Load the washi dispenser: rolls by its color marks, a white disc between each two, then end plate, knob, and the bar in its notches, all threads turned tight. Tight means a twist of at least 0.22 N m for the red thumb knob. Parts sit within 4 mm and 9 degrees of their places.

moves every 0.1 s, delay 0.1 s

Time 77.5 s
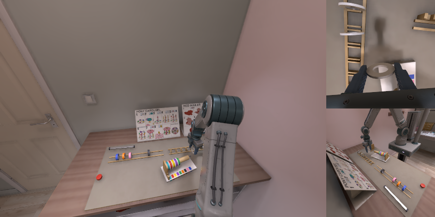C530 R556659377500600500534500406051e546539319

R492501477
hold
hold
hold
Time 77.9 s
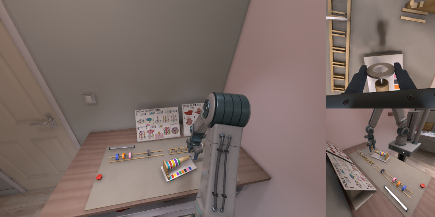C530 R553660369500600500537500407051e544534312

R491502496
R483504493
R482503493
R486501494
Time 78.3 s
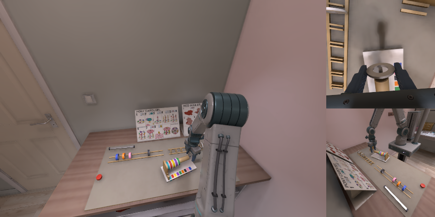C530 R549661367500600500537500407051e543534312

R485500493
R479500491
R469500487
R464500485
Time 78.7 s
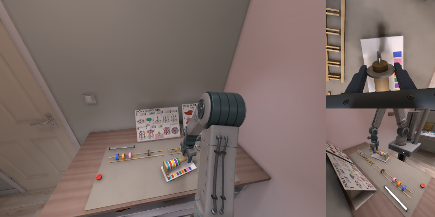C530 R541661364500600500537500407051e540533311

R469500487
R478500491
R489500496
R496500498500500500513
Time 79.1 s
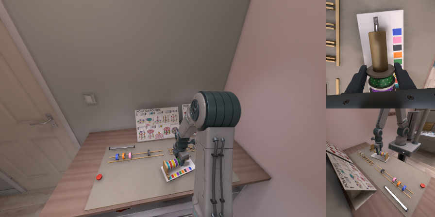C530 R529661359500600500537500407051e534531308

hold
hold
hold
R499482501
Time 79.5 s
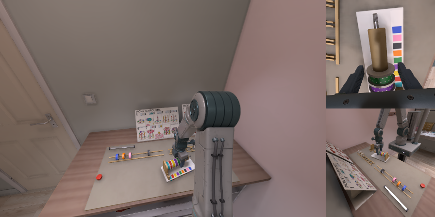C530 R529661359500600500537500407064e534531308

R494464502500500500495
R481459504500501500500
R467468507499502500500
R455485510499503500500
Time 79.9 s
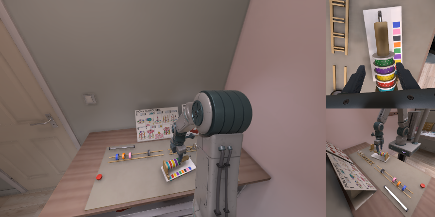C530 R523648361500600500537500407059e532528300

R449499510500504500500
R447508510500504500500e478509518
R447512511500504501500
R448513511500504501500
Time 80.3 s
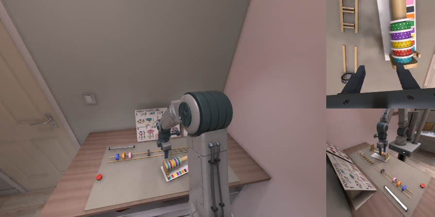C530 R502647365501600500531499405059e526529303

R448512511500504500500
R448512511501504500500
R448512511501504500500
R448512511500504501500
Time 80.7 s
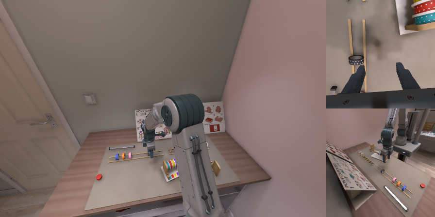C530 R480652370500600500525500403059e515535312

R448512511500503501500
R448512511500503500500
R448512510500504500500
R448512510501504500500
